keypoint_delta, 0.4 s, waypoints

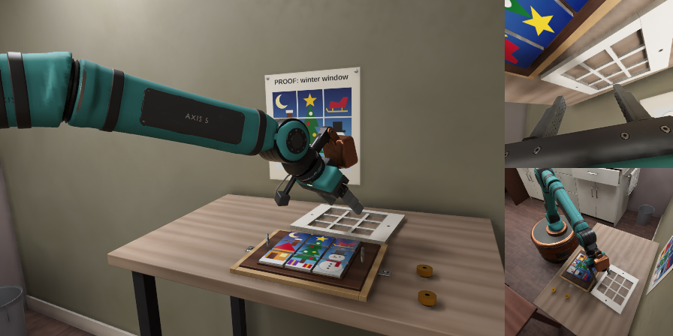R 187 249 769, 61 71 35, -50 0 86, 74. Camera 326, -1 20 98, 100 6 0

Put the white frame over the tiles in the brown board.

R539510526484498579428497529
